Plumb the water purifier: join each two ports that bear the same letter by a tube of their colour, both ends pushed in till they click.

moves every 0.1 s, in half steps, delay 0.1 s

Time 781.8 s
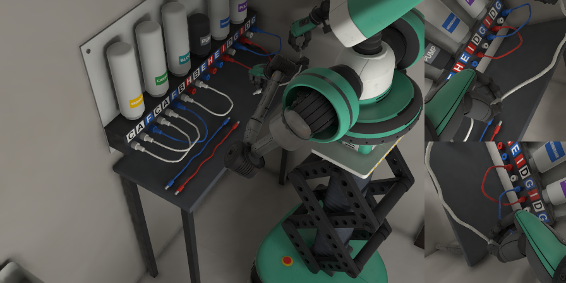C547 R583776635511598517401510505006t515535624i524555626m507557626r490543556l478542551e655770584 L540775574489599505541509409006t515465624i524444625m506443625r490458556l478458551e519764480

R497500500
R497500500 L501500502
hold
L500500500
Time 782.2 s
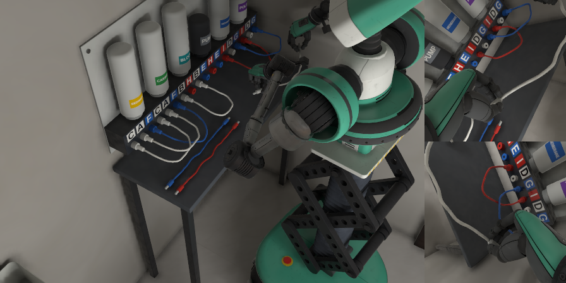C547 R582777635511598517401510505006t515535624i524555626m507557626r490543556l478542551e655770584 L540775574489599505542509409006t515465624i524444625m506443625r490458556l478458551e519764480

hold
hold
Re489506493
Re470516481
Re453520473
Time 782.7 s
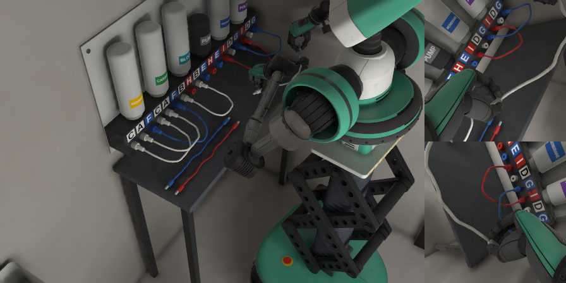C547 R582777635511598517401510505006t515535624i524555626m507557626r490543556l478542551e654771584 L540775574489599505542509409006t515465624i524444625m506443625r490458556l478458551e519764480

Re449520471
Re464514480
hold
hold
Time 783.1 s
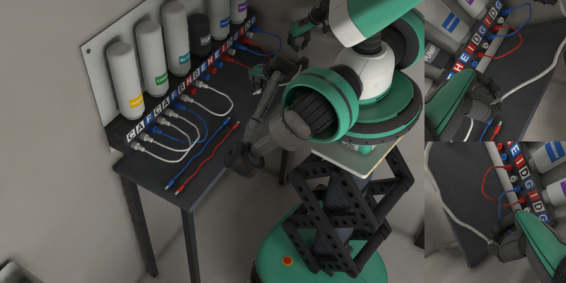C547 R582777635510598517401510505006t515535624i524555626m507557626r490543556l478542551e645774579 L540775574489599504542509409006t515465624i524444625m506443625r490458556l478458551e519764480

hold
R480470503501476494500e495478549 L493470521503524500500
R455444507503452488500e497448604 L483444546506548501500
R433446522505438486500e495422631 L468446573507562502500
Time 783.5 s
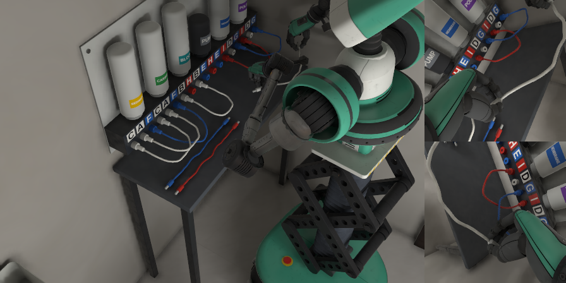C547 R579773635511598518401512495006t515535624i524555625m507557626r490543556l478542551e645773582 L539772577489599507532510406006t515465624i524444625m506443625r490458556l478458551e518763481

R420472534503436485500e488410621 L459472590510562503500
R416490545502438486500e461412599 L456488606510562503500
R417496550502438486500 L457494617511562501500
R500504500498500501500 L508500484500490500500
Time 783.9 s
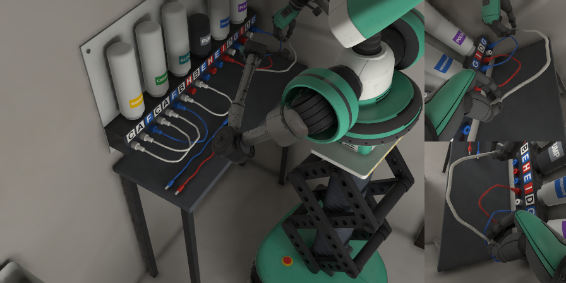C547 R568767639512596524409521463006t515535624i524555625m507557626r490543556l478542551e642759603 L531766595492599515490514402006t515465624i524444625m506443625r490458556l478458551e512755488

hold
R500500497
hold
hold
